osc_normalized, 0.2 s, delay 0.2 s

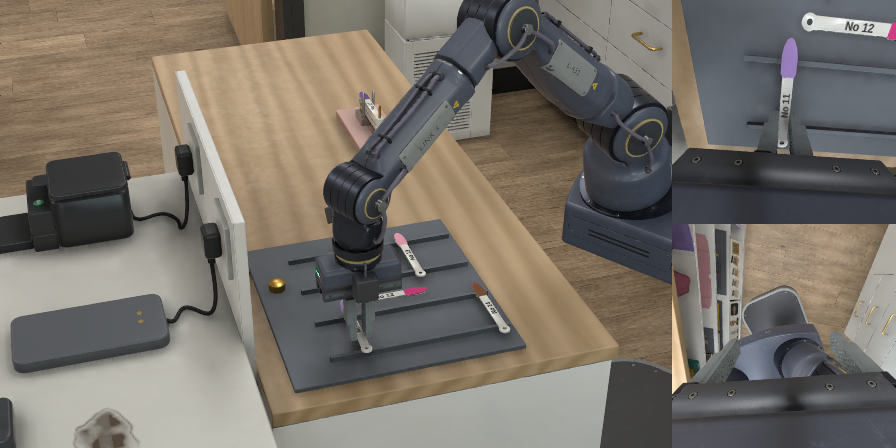R 251 -168 281, 0 0 -100, -31 -95 0, 110. L 167 715 39, 0 -1 -100, -55 -84 0, 11. Base. Camera -666 1672 1000, 57 -63 -53, -75 -66 -2

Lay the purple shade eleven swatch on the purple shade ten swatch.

[0.000, 0.000, 0.000, 0.000, 0.000, 0.000, -1.00, 0.171, -0.216, 0.055, 0.000, 0.000, 0.000, 0.84, 0.000, 0.000, 0.000]
